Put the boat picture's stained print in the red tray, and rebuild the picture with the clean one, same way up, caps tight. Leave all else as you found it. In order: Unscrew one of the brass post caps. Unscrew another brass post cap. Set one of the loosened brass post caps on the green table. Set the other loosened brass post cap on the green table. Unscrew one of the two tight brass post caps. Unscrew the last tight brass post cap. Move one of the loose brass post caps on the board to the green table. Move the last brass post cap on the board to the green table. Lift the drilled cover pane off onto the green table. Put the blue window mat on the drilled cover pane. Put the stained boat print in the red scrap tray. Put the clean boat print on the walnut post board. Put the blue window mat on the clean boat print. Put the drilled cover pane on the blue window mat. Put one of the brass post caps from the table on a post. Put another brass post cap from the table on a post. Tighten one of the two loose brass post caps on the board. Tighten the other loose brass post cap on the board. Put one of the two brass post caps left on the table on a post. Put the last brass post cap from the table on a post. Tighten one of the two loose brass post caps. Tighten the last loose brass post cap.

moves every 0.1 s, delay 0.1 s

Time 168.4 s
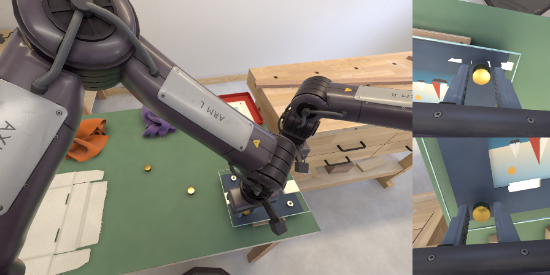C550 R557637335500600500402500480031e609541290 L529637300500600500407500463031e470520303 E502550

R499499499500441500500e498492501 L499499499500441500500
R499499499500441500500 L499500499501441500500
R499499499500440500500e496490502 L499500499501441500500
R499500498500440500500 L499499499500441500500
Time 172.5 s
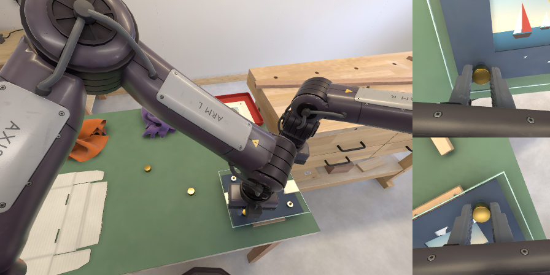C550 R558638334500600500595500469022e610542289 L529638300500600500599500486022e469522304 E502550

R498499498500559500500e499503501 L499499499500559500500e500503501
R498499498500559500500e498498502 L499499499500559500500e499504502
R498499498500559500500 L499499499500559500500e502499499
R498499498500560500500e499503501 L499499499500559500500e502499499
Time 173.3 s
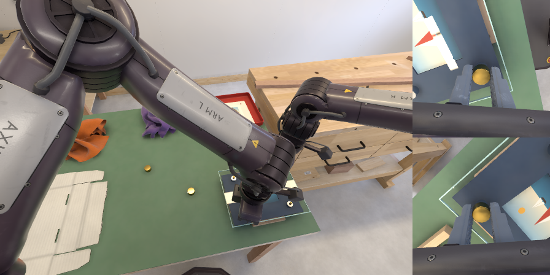C550 R558638334500600500449500414022e609542290 L529638300500600500464500407022e469521304 E502550

R498499499500559500500 L499499499500559500500e499506503
R498499499500559500500 L499499499500559500500
R499499499500555500510e501507500 L499499499500555500510
R499499499500535500509 L499499499500535500509e506493494
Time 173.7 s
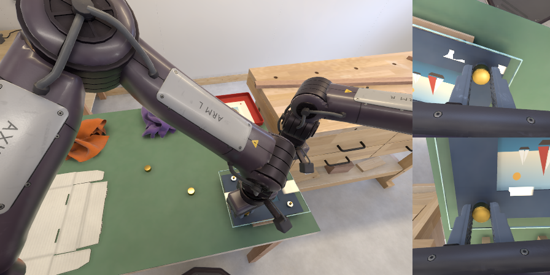C550 R558638334500600499401500485022e610543290 L529638300500600500405500468022e469521303 E502550

hold
R499499499501502500500
R499499500501496500500 L499499500501496500500
R499499499500475500500 L499499499501475500500
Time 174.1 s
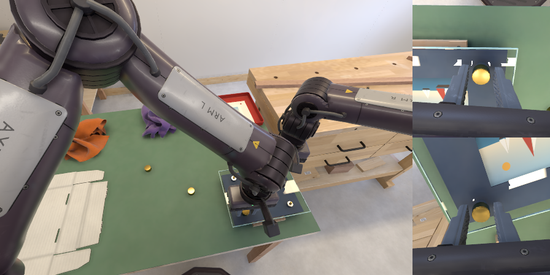C550 R558638334500600500400500505031e610544290 L529638300500600500401500487031e471519302 E502550

R499499499500453500500 L499500499500453500500
R499499499500443500500e497492502 L499500499500443500500
R499499499500441500500 L499500499500441500500
R499499499500440500500e495490503 L499499499500441500500
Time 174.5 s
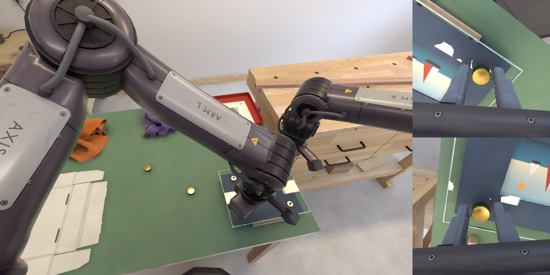C550 R558638334500600500420500440031e610542290 L529638300500600500432500427031e468524305 E502550

R499499499500440500500 L499499499500441500500
R499499499501441500500 L499499499500440500500
R499499499500441500500e496490502 L499500499501441500500
R500499499500441499500 L499500499501441500500
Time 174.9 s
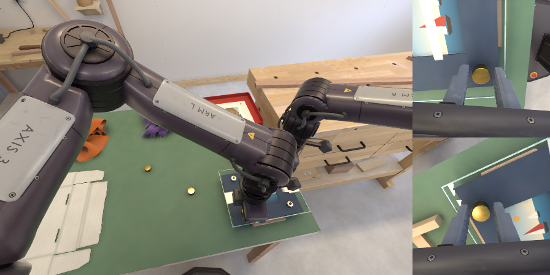C550 R557638334499600500497500400031e608538290 L529637300500600500515500401031e464533309 E502550

R499499499501441500500 L499499499500441500500
R499499498500441500500e494489502 L499499499500441500500e497511503
R499499499500440500500e495493502 L499500499500441500500e500503501
R499499499500441500500 L499500498500441500500e502497499
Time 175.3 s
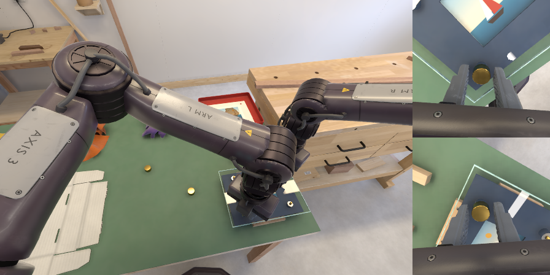C550 R558638334500600499576500435031e606534291 L529638300500600500586500449031e462540311 E502550

R500499499500441500500e499500501 L499499499501441500500e500501500
R499498499501441500500e501504501 L499499499501441500500e501500499
R499499499500441500500 L499500499500440500500e500499500
R499500499500441500500e499502501 L499499499500440500500e500500501
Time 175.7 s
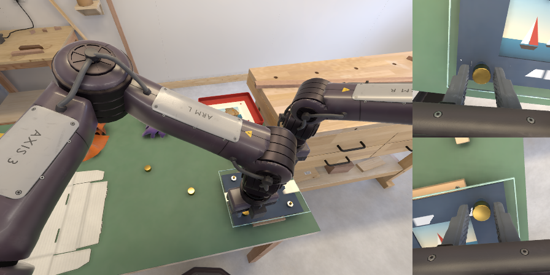C550 R557638334500600500598500519031e606533291 L529638300500600500593500536031e462540311 E502550

R499499500500441500500 L499499499500441500500e499504501
R499499499500441500500e500502501 L499499499500441500500e500502500
R499499499500440500500 L499500499500441500500e500499500
R500500498500440500500e500502501 L499499499500441500500e501500499
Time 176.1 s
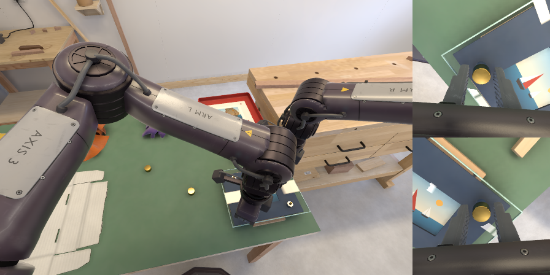C550 R558638334500600499536501593031e606533291 L529638300500600500520500598031e462540311 E502550

R499498499501441500500e501503500 L499499499500441500500e501498500
R499499499500441500500 L499500499500441500500e498502501
R499499499500445500469 L499500499501445500469
R499499500500466500500 L499499499500465500500
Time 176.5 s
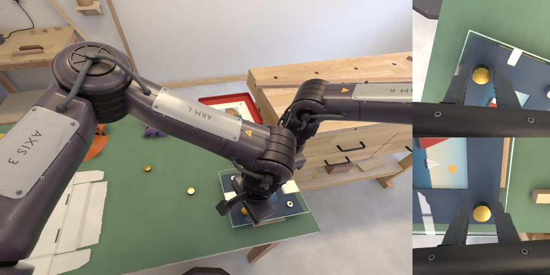C550 R558638335500600500461500592031e606532291 L528638300500600500446500584031e462540311 E502550

R499499499500488500500
R499499499500498500500 L499499499500498500500
hold
hold
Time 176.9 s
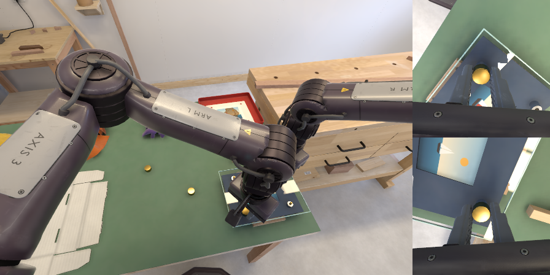C550 R558638334500600500443500582022e605531291 L529638300500600499429500571022e461543312 E502550

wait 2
R500499499500525500500 L499500499501525500500
R500499499500550500500 L499500499500550500500e505484497
R500499499500559500500 L499500499500559500500
R499499499500559500500 L499500499500559500500
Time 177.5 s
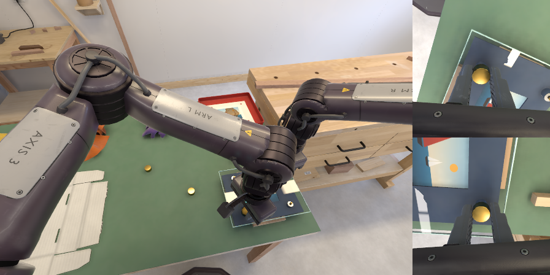C550 R558638334500600500476500597022e607533291 L529638300500600500459500591022e462539311 E502550

R499499499500559500500 L499500499500559500500e507482494
R499499499500559500500e502508500 L499500499500559500500
R499499498500559500500 L499500499500559500500
R499499498500559500500 L499500499500559500500
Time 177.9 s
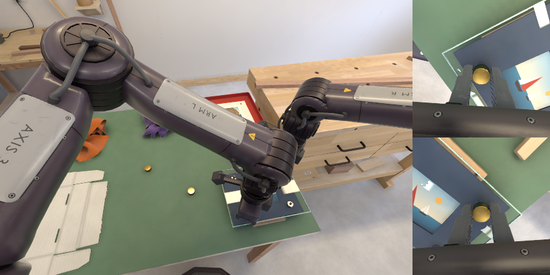C550 R558638335500600500561500579022e608538290 L529638300500600500546500589022e465531309 E502550

R499499498500559500500 L499500499500560500500e509481491
R499499498500559500500 L499500499500559500500
R499499498500559500500e500507501 L499500499500559500500e507489493
R499499498500559500500e498499502 L499500499500559500500e503496497
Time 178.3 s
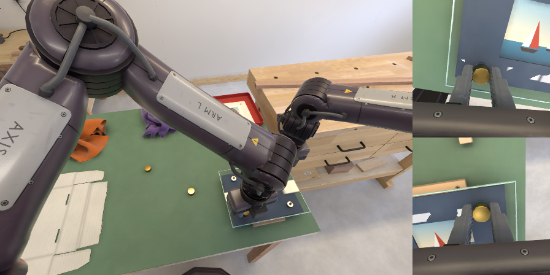C550 R558638335500600500600500502022e610542290 L529638300500600500598500519022e469523305 E502550

R498499498500560500500 L499500499500559500500e502499499
R498499498500559500500e499503501 L499500499500559500500e501501500
R498499498500559500500e498498502 L499500499500559500500e498504502
R498499498500559500500 L499500499500560500500e501501500
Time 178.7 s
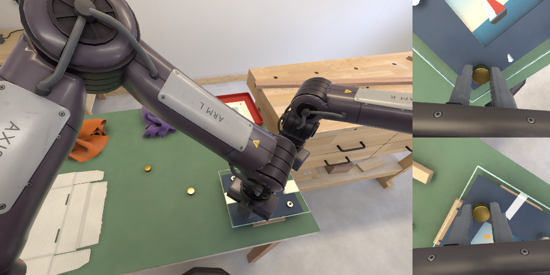C550 R558638335500600500564500423022e609543290 L528638300500600500577500436022e469521304 E502550

R498499498500559501500e500503501 L499500499500560500500e502500499
R498499498500559501500e498498501 L499500499500559500500e499503502
R498499499500559500500 L499500499500559500500e499503502
R498499499500559500500e499502501 L499500499500559500500e500502501
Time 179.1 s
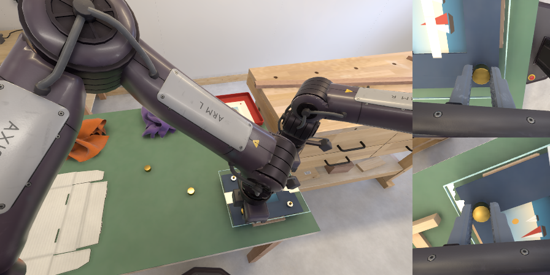C550 R558638335500600500480500402022e609542290 L528638300500600500497500400022e469522304 E502550

R498499499500560500500e498499501 L499500499500559500500e500502501
R498499499500559500500 L499500499500559500500e500503501
R499499499500559500500 L499500499500560500500
R499499499500555500510e501507500 L499500499500555500510e508491493
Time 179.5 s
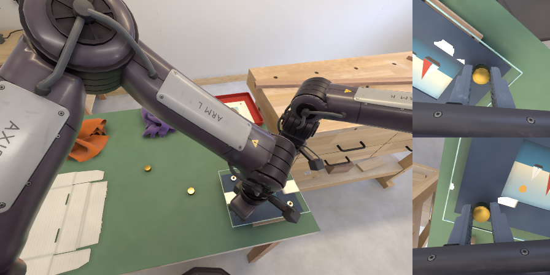C550 R558638334500600500411500454022e609542290 L529638300500600500420500439022e469522304 E502550

R499499499500535500509 L499500499500534501500
L499500499500512501500
R499499499500502500500 L499500499500502500500
hold
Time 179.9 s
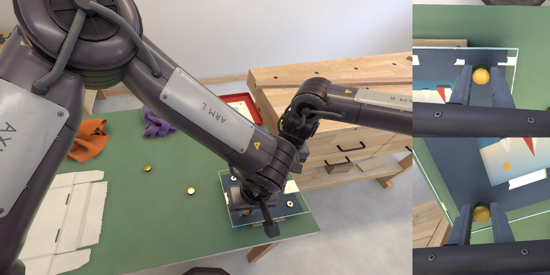C550 R558638335500600500400500506030e610544290 L529638300500600500401500488024e471519302 E502550

hold
R499500499500496500500 L499499499500496500500
R499500499500475500500 L499499499500475500500e491518511
R499499499500452500500 L499499499500452500500
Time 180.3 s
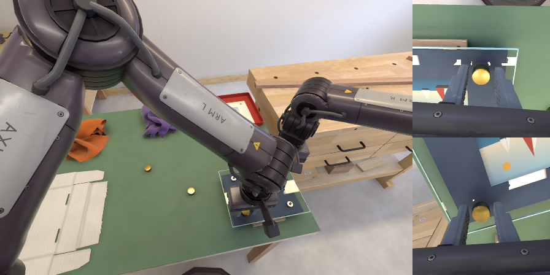C550 R558638335500600500400500504031e610544290 L529638300500600500401500486032e471519302 E502550

R499498500500443500500e497491502 L498500500500443500500
R499499499501441500500 L499499500501442500500
R499499498501441500500 L500499499501441500500
R499499499500441500500e495490503 L500499498500440500500
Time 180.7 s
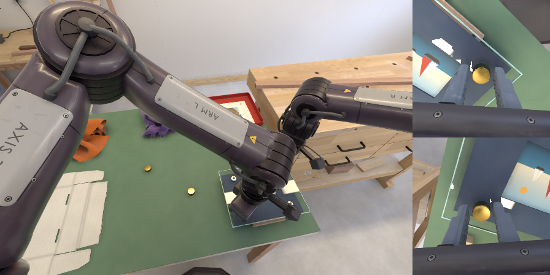C550 R558638334500600500427500431031e609541290 L529638300500600500440500420032e466529308 E502550

R499499499500441500500 L499500499500441500500
R499499500500441500500 L498500500500441500500e496515504
R499499499500440500500 L499499499500441500500
R499499499501440500500e493489503 L500499499501441500500
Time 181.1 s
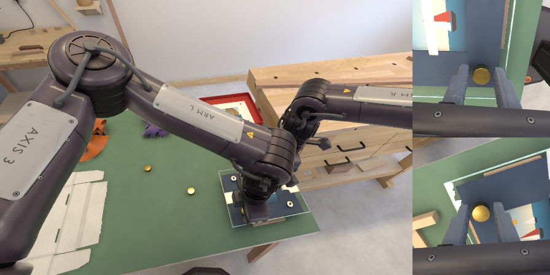C550 R558638334500600499508499400031e608537290 L528638300500600499525500403032e463537310 E502550

R499499498501441500500 L499500498501441500500e498510502
R499499499500441500500e496496502 L499500499501441500500e500500501
R500499499500441500500 L499499499500441500500e502497499
R500500499500441500500e498500501 L499499499500440500500e500499501
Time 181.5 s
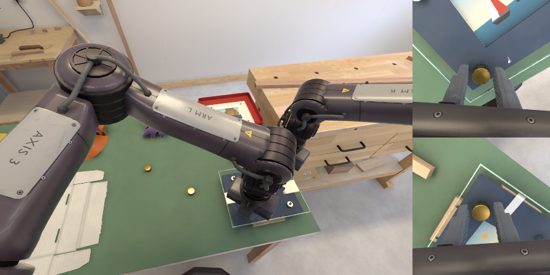C550 R557638335500600500583500444031e606533291 L529638300500600500591500459032e462540311 E502550

R499499499501441500500e500504501 L499499499500440500500e500498500
R499499499501441500500 L499500499500441500500e500500500
R499499499500441500500e499502501 L499500499501441500500e500501501
R499499499500441500500 L499499499501441500500e499504501
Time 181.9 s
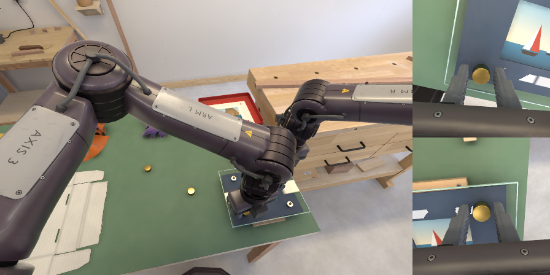C550 R558638334500600500595500530031e606533291 L529638300500600500589500546032e462540311 E502550

R499499499500441500500e499502501 L499499499500441500500e500500501
R499499499501440500500 L499499499500441500500e500499500
R499499499500441500500e499501501 L499499499500441500500e501499500
R499498499500441500500e499503502 L499500498500441500500e501498499
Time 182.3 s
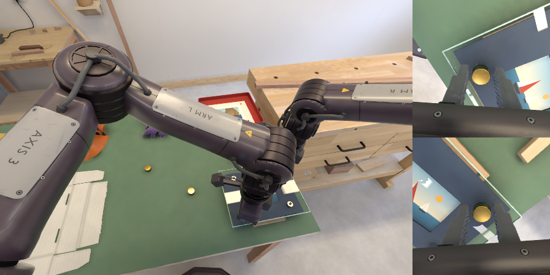C550 R558638334500600500536500593031e606533291 L529638300500600500520500598032e462540311 E502550

R499500499500441500500 L499500499500441500500e500500500
R500500499500445500469 L499499499500445500468
R499499499500465500500 L499499499500465500500
hold
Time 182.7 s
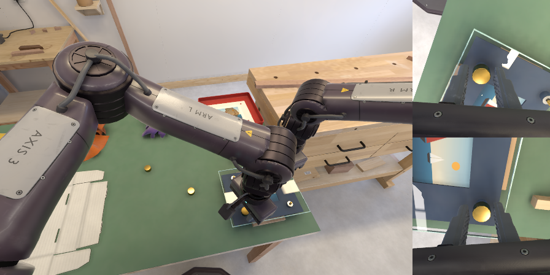C550 R558638335500600500452500588031e605532291 L529638300500600500438500578032e461541312 E502550

hold
hold
hold
hold
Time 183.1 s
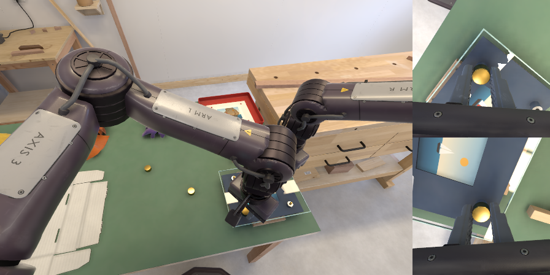C550 R558638334500600499443500582021e605531291 L529638300500600499430500571022e461542312 E502550

hold
R499499499500525500500 L499499499501525500500
R499499499500550500500 L499499499501550499500e506484496
R499499499500558500500 L499499499500558500500
R499499499500559500500 L499499499500559500500
